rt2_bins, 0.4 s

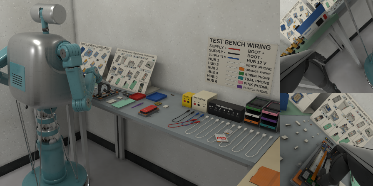R 387 -138 819, 1 0 -100, 100 -2 1, 23, tips 17 20 107, 16 72 109, 6 44 74. L 80 305 720, 0 0 -100, -100 -1 0, 96, tips 15 12 123, 21 -106 124, 4 -106 125. Base. Camera -846 -1575 1543, 70 62 -36, 66 -75 -1

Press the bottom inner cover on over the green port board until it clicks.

0 128 128 145 128 128 128 198 127 130 127 128 128 127 128 128 128 128 128 128 128 128 128 0 128 128 128 128 128 128 128 128 128 128 128 128
